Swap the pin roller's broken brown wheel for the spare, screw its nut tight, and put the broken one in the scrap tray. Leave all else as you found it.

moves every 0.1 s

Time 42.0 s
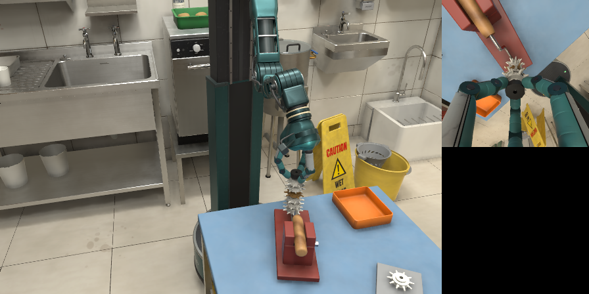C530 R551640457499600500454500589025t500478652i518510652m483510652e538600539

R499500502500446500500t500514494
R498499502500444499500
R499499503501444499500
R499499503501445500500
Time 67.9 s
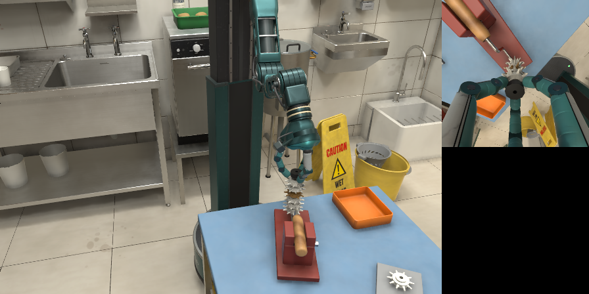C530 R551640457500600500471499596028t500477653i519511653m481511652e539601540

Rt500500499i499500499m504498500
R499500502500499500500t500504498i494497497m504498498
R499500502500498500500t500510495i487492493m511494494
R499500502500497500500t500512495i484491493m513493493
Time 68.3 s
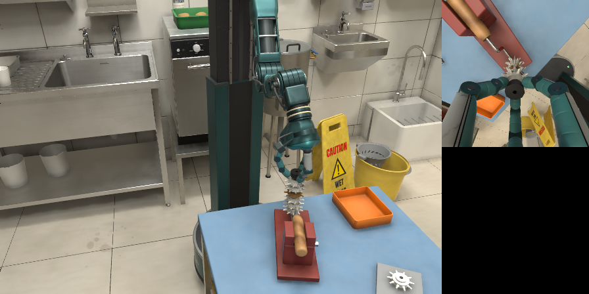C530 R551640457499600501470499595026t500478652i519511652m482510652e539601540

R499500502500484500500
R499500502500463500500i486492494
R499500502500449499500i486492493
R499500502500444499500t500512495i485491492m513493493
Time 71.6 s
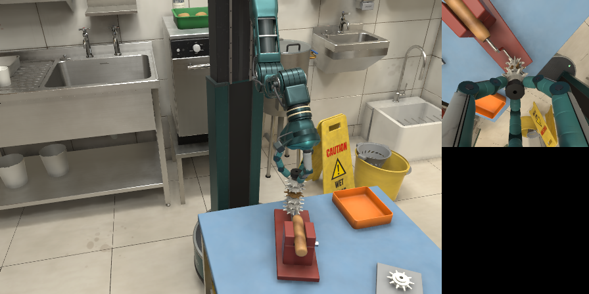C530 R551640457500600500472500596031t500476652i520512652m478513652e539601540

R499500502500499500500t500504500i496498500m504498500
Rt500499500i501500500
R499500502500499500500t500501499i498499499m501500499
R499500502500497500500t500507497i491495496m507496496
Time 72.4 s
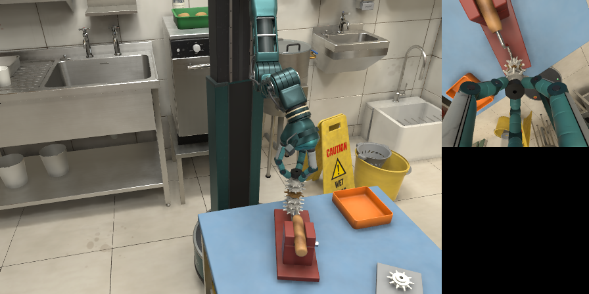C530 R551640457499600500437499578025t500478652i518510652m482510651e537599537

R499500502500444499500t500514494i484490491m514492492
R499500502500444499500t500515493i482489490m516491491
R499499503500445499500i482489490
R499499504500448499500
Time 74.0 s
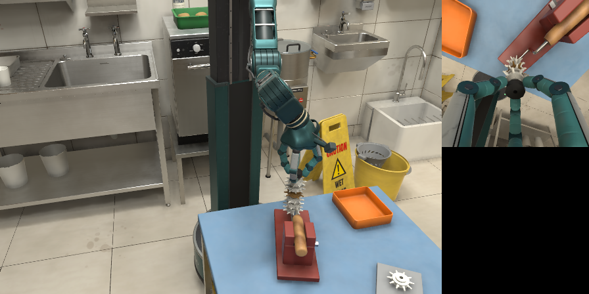C530 R551640457499600501400499495030t500475652i520512652m480511651e534587525

R499500502499556500500
R500500502499556500500i501501500
R500500502499555500500i502501500
R500500502499555500500m499501500
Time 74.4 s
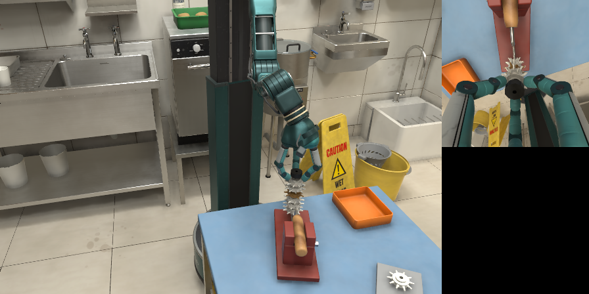C530 R550640457500600501430499571033t500474652i522512652m479512651e536598536

R500500502499552500500t500499501m498501501
R500500501499532500500
R500500501499511500500t500499500i501500501
R499500502
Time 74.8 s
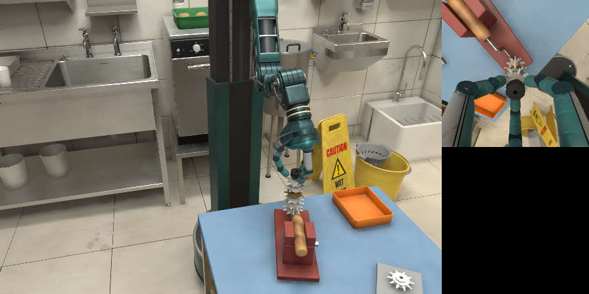C530 R551639456500600500472500596036t500473653i523513652m477513652e539601540

hold
Rt500503500i498499500m502499500
Rt500505500i495497500m504498500
R499500502501500501500t500505500
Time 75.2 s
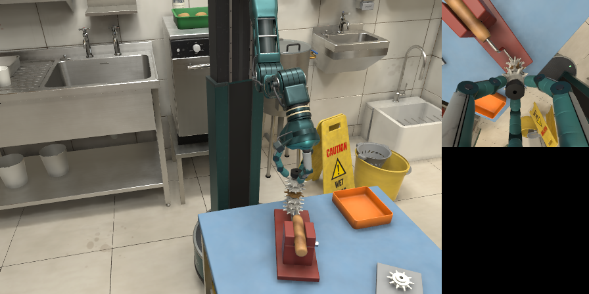C530 R551640457500600500472500596032t500476652i521512653m479512652e539601540

Rt500505500i495497500m504498500
R499500502500499500500t500500499i495497500m501500500
Rt500502499i498499499m502499499
R499500502500499500500t500508497i491495495m509495496
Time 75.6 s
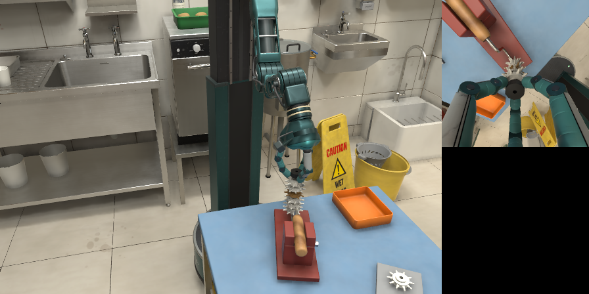C530 R551639457499600500471500596028t500477653i518511653m480512653e539601540

R499500502500497500500t500513495i486492492m514492493
R499500502500492500500m514492493
R499500502500474500500
R499500502501455500500
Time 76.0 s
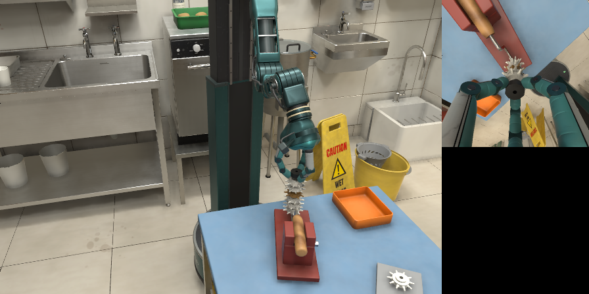C530 R551640457499600500454499589025t500478652i517510652m482511652e538600539

R498500502501446499500t500512495i486492493
R498500502500444499500t500514494i484491491m515491492
R499499503500444499500t500515493i483490490m517490491
R499499504501444499500t500516493i482489490m518489490
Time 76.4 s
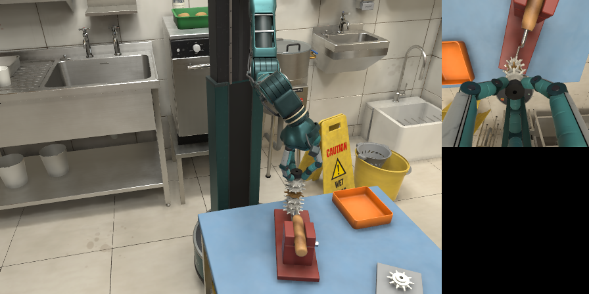C530 R551640456499600500403499526025t500478652i517510652m482511652e534593530

R499499504501448499500
R499498505501452499500
R500498506501465499500
R500498507
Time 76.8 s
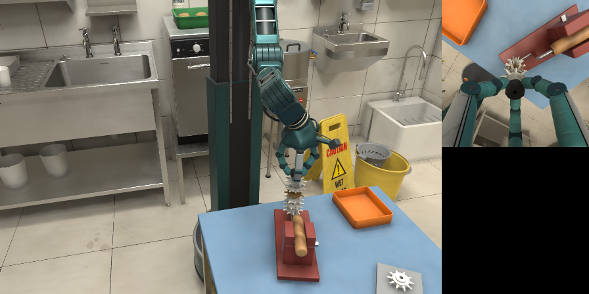C530 R551640456500600501409500458025t500479652i517510652m482511652e534579518

R500498507500497500500t500513494i485491491m515491492
Rt500511496i486491493m513492494
Rt500512495i485491492m514491493
Rt500506498i492495497m507496497
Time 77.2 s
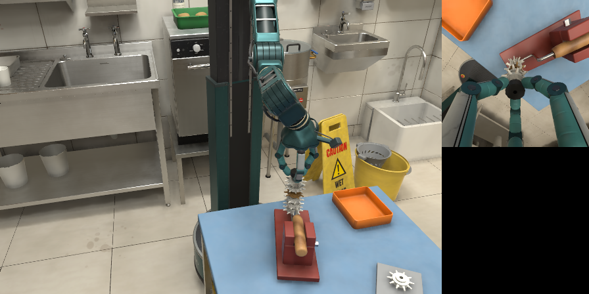C530 R551640456500600501410501455025t500479652i518510652m482511652e534578518

R499498506500502500500t500500499i499500500m501500500
R499498506500504500500t500499500i501500500m499500500
R499498506500507500500t500499500i501501500m499501500
R499498505499520501500t500498499i501501499m498501499
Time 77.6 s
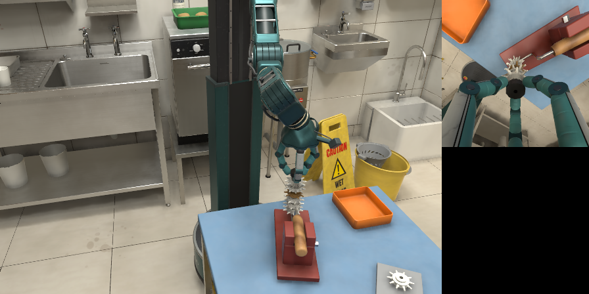C530 R551639457500600501407500464029t500477652i520512653m480511652e534580519

R499499503499538501500t500497499i502501499m497502499
R499500502499550500500t500497500m498501500
R499500502499554500500t500499500
R499500502499555500500i502501500
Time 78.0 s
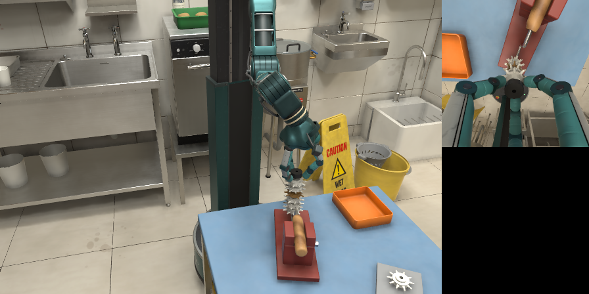C530 R550639457499600501407499536034t500474652i522512652m478513652e534592529

R500500502499555500500m499500500
R501500502499555500500
R500500502499556500500
R500500502499543500500
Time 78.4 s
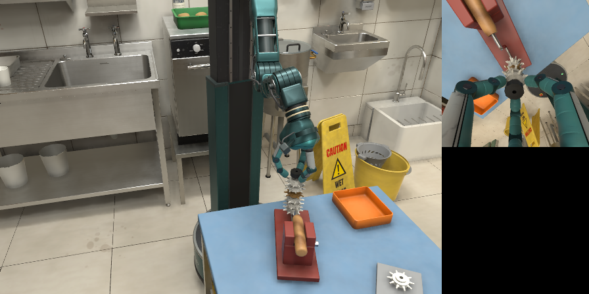C530 R551639456500600500463500593036t500474652i523513652m477513652e538600538

R500500502499520500500
R499501502500505500500t500499500
Rt500499501
hold
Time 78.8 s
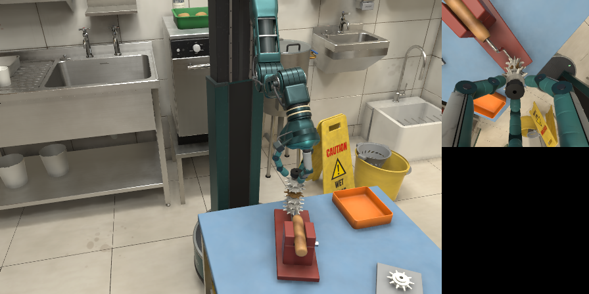C530 R551639456500600500472500596036t500473652i523513652m477513652e539601540

Rt500504500i496498500m503498500
Rt500505500
Rt500505500i496498500m503498500
R500500502500499500500t500499500i496498500m503498500
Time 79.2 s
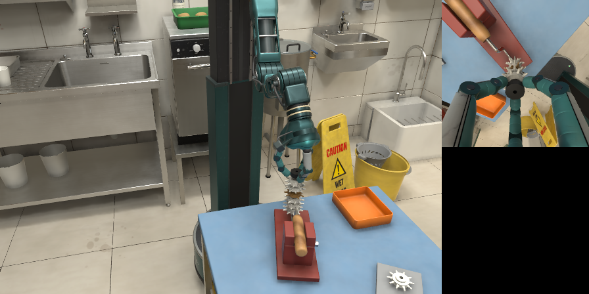C530 R551639456500600500472500596029t500477653i519511652m480512652e539601540

Ri496498500m504498500
R499500502500499500500t500502499i499500500m501500500
R499500502500498500500t500509497i493496496m507496496
R499500502500497500500t500514495i486492492m514492492
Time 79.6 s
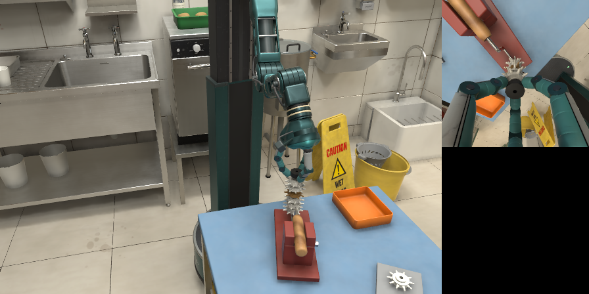C530 R551639457499600500469499595026t500477652i518510652m482511652e539601539

R499500502500484500500t500514494i484491491m516491491
R499500502500463500500t500511496i487493494m512493494
R498499502500449499500
R498499502501445499500i486492493m513493494
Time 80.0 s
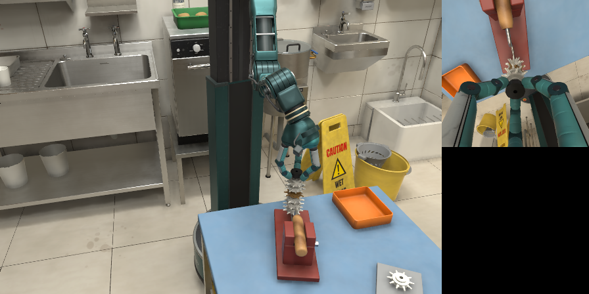C530 R551639457499600500422499563025t500478652i518510652m482510651e536598536

R498500502501444500500t500513495i484491492m514492493
R498499503500444499500t500514494i483490491m516491492
R499499504500445499500t500515493i482490490m517491491
R499499504501448499500m517491491
